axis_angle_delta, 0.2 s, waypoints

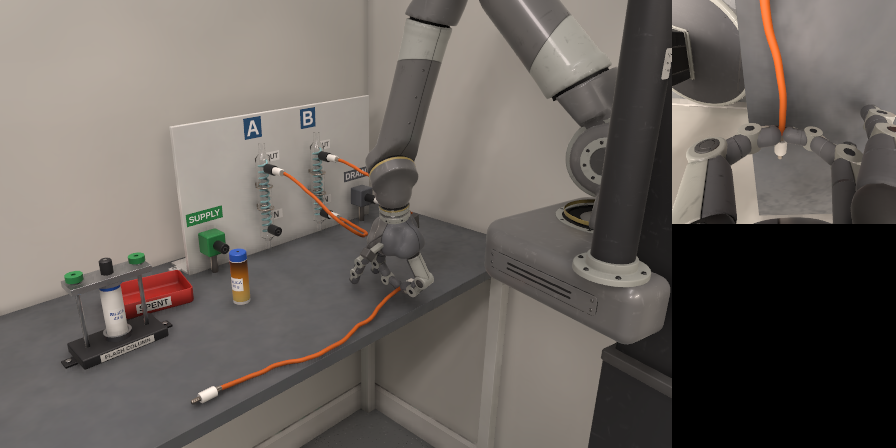R 416 127 24, 9 -17 -98, 97 25 5, 1, tips 0 -16 157, 30 106 171, 0 8 160, -30 98 175. Base. Camera -454 780 581, 81 -47 -35, -50 -86 -2

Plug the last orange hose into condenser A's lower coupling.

position: 2.1 2.3 1.8; rotation: -0.09 0.33 0.94 12.2; gripper: 0.0; thumb: 0.0 1.7 -1.0; index: 0.0 -0.8 0.4; middle: 0.0 -2.9 -2.1; ring: 0.0 -0.2 0.1
base: 0.0 0.0 0.0
